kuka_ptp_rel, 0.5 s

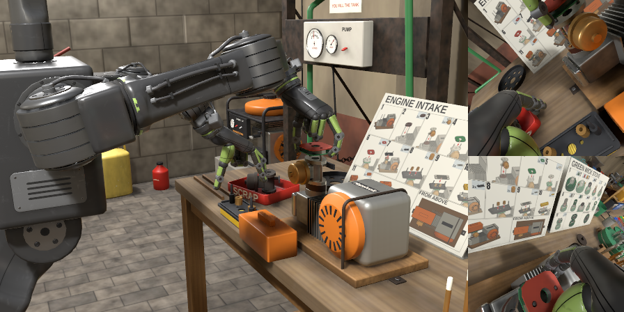R joints 102 -6 -99 59 -108 103 -66, 572 17 190, 0 0 -100, 60 -80 0, 66, tips 16 6 124, 24 87 125, 6 86 125, -10 43 56, -22 42 51. L joints 84 49 -93 128 45 -82 85, 445 150 98, 2 0 -100, -100 -3 -2, 96, tips 15 12 123, 23 -106 124, 7 -107 125, -10 -40 66, -21 -39 60. Torso joints 428. Base. Camera 6 -954 474, 35 90 -26, 93 -37 -4

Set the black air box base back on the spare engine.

R: PTP_REL {A1 -0.24, A2 0.13, A3 -0.16, A4 0.30, A5 -0.09, A6 -0.17, A7 0.29}
R: GRIP(50.9)
R: SET_thumb({thumb_x -2.1, thumb_y 0.0, thumb_z 0.1})
